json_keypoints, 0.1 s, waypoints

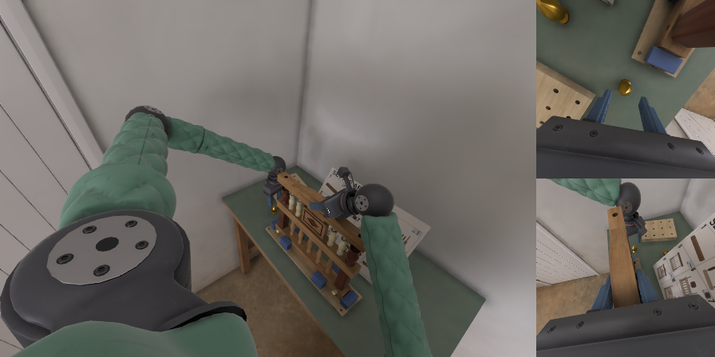R 589 351 328, 9 76 -64, 99 -12 0, 36. L 666 635 84, 0 0 -100, -100 -5 0, 48. Base. Camera 120 75 838, 53 58 -62, 74 -67 0
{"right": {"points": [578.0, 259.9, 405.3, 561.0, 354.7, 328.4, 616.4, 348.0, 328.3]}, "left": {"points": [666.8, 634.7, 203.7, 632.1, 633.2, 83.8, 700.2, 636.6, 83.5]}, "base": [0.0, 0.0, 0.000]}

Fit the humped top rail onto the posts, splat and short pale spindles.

{"right": {"points": [577.6, 259.4, 401.1, 565.6, 353.7, 324.4, 611.0, 348.2, 324.2]}, "left": {"points": [666.8, 634.2, 203.5, 632.1, 632.8, 83.7, 700.2, 636.1, 83.3]}, "base": [0.2, -0.2, 0.000]}
